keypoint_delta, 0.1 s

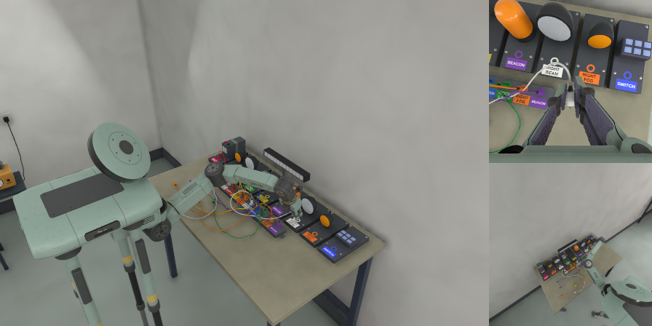R 224 1145 1314, 30 90 32, 73 0 -68, 12. Base. Camera 1301, -1 55 84, 100 1 0

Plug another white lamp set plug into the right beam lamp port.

R488497528535490495514490507 B500500500
